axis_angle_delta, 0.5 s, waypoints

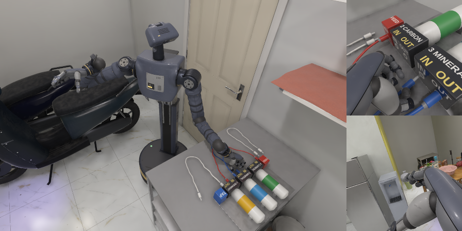R 494 -315 499, 88 17 -44, 34 -87 35, 96, tips 15 -12 123, 21 106 124, 4 106 125, -13 107 122, -28 104 102. L 318 626 19, 32 30 -90, 68 -74 -1, 10, tips 18 -29 106, 18 -65 108, 7 -44 74, -10 -40 66, -21 -40 59. Camera 1071 480 1058, -69 -26 -67, -36 93 1

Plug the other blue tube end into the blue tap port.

right position: 0.0 0.0 0.0
left position: 0.2 0.2 -2.3; rotation: -0.63 -0.76 -0.13 0.1; gripper: 1.0; thumb: 0.0 0.0 0.0; index: 0.0 0.1 0.0; middle: 0.0 0.0 -0.1; ring: 0.0 0.0 -0.1; little: 0.0 0.0 0.0
